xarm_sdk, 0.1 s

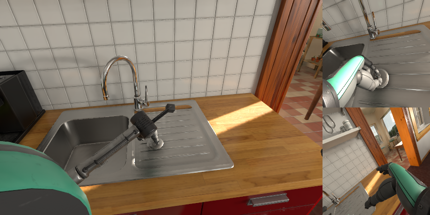R 491 -54 1187, 30 89 -33, 95 -25 18, 96, tips 15 -12 123, 21 106 124, 4 106 125, -13 107 122, -28 104 102. L 476 410 938, 32 -12 -94, -36 -93 0, 6, tips 16 -31 124, 16 -61 125, 6 -45 63, -10 -43 56, -22 -42 50. Camera 94 56 1406, 66 54 -52, 62 -79 -3
right.set_servo_cartesian([491.4, -54.3, 1187.3, 150.9, -67.7, 102.4])
right.set_gripper_position(850)
right.move_thumb(15.0, -12.0, 123.1)
right.move_index(21.1, 105.6, 124.2)
right.move_middle(4.0, 106.3, 125.3)
right.move_ring(-12.5, 106.7, 121.6)
right.move_little(-28.1, 104.4, 102.2)
left.set_servo_cartesian([475.8, 409.7, 938.0, -179.8, -20.2, -21.4])
left.set_gripper_position(55)
left.move_thumb(16.4, -31.4, 123.7)
left.move_index(16.2, -60.7, 124.9)
left.move_middle(6.5, -44.7, 63.2)
left.move_ring(-10.0, -43.3, 55.5)
left.move_little(-21.9, -42.2, 50.5)

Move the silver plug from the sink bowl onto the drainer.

right.set_servo_cartesian([491.7, -54.5, 1187.4, 150.9, -67.7, 102.4])
left.set_servo_cartesian([475.2, 409.1, 935.6, -179.8, -20.2, -21.4])
left.set_gripper_position(0)
left.move_thumb(18.1, -48.3, 117.9)
left.move_index(18.3, -45.4, 119.5)
left.move_middle(6.4, -44.2, 63.4)
left.move_ring(-10.1, -43.5, 55.4)
left.move_little(-21.5, -42.2, 50.4)
